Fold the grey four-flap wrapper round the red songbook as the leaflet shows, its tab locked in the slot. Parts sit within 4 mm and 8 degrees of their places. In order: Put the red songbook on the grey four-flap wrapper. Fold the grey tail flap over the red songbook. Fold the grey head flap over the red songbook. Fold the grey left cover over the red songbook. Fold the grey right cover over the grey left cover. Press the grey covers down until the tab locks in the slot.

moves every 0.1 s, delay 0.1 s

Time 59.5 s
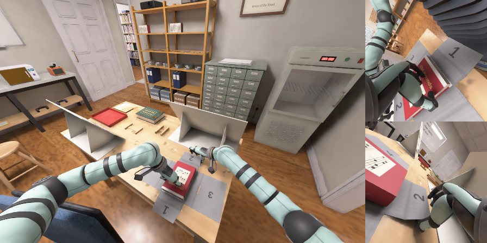C537 R513645356473594521432466565024t513516590i513567591m505537561e578611270 L482640319492598518407486534025t513486591i513434591m505463562e401596287

R498489497498502496500t501503499i501493498m501500500 Li499495503
R498480497497504493500t501497500i500499500m500500502
R496476492498506494500t501494500i500504501m500500503
R493476487499507497500t500493501i499506502 Li499496502
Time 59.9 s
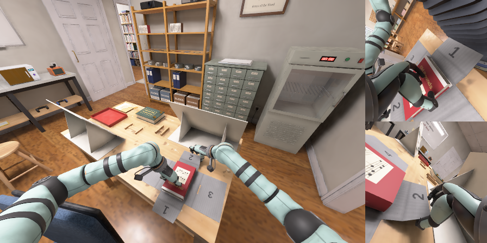C537 R513641356478596520433471568018t513518590i514561590m506537560e578610271 L482640319492598518407486534025t513486591i513434592m505463562e401596288

R492481483500507499500t499494501 Li499496502
R492486480500507500500t499495500
R491491478500507500500
R490495478500507500500
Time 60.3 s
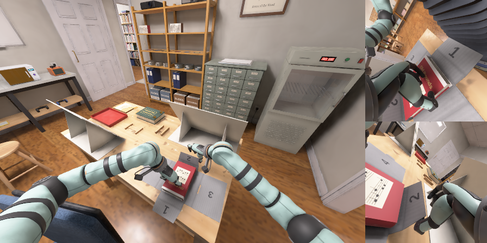C537 R510633349483596522440472575028t512511591i513567592m505537562e579612268 L482640319492598518407486534026t513487591i513434592m505463562e401596288

R491498481501507502500t501499499
R493501485501507503500 Li499497502
R495504488501507504500t502500499
R497505490502507504500
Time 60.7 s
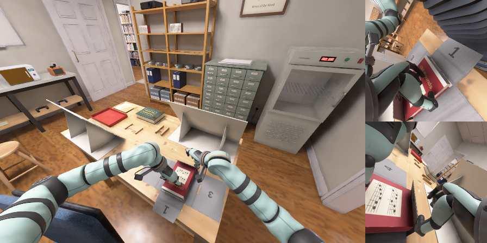C537 R506633341483595525449470581030t511510591i513567592m505537562e576619262 L482640319492598518407486534026t513487591i513434592m505463562e401596288

R498507492502507504500t503501500
R498508494501507505500 L500501499500500500500
R499507496501508505500 L499496497499501499500
R500505498502507504500 L497491491497503498500t500501500i499496501
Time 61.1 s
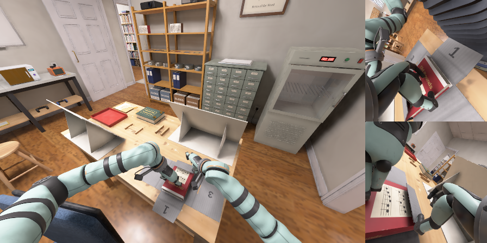C537 R505636338479594529461465585029t513511591i513567592m505537562e573624255 L482640319493598518407487534025t513487591i513434592m505463562e401596288

R501505498501504502500 L492488479492508493500i500499499
R500506498t500500499 L487488467487513488500i500498500e482503483
L484492459484516484500t501496499i501504499m500500499
L483497455482517483500t500501500i500499500m499500500
